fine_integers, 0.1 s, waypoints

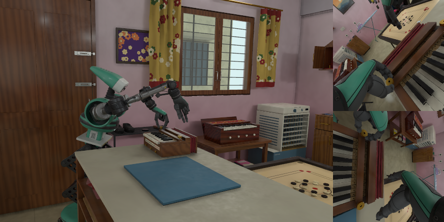R 631 -325 204, 29 -39 -87, 30 90 -31, 96, tips 15 -12 123, 24 105 124, 6 106 125, -10 40 66, -22 39 60. L 491 -166 125, 1 0 -100, -98 -21 -1, 17, tips 14 -30 124, 23 -61 125, 6 -64 125, -11 -43 56, -22 -42 51. Base. Camera 622 -1916 466, -6 99 -13, 100 6 2
63130,-32468,20388,3542,27188,-5173,9600,1513,-1227,12300,2411,10542,12434,621,10633,12532,-966,4010,6645,-2155,3893,6003,49103,-16595,12519,-24415,19675,-99,1734,1408,-3027,12419,2346,-6109,12476,582,-6414,12458,-1056,-4265,5581,-2193,-4208,5079,0,0,0

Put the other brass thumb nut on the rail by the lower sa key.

59707,-32849,19987,3770,29835,-2611,9600,1492,-1200,12307,2362,10554,12428,546,10633,12532,-962,4011,6701,-2121,3896,6032,49099,-16595,12509,-24415,19668,-104,283,1556,-4042,12192,2274,-5760,12398,635,-5846,12306,-1080,-4292,5550,-2132,-4149,5140,-27,-2,-2
